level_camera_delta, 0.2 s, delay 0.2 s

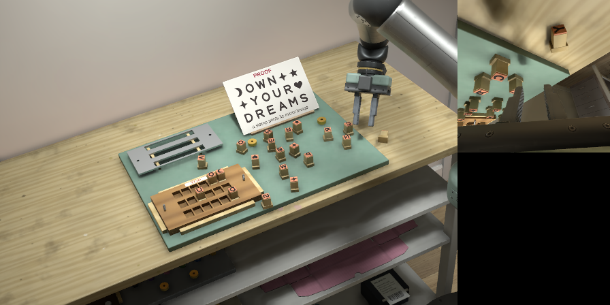R 234 1030 1408, -21 79 -58, 91 -6 -41, 30. Base. Camera 1107, -7 61 79, 99 12 0

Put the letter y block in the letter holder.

R553524535494492509500 B500500500
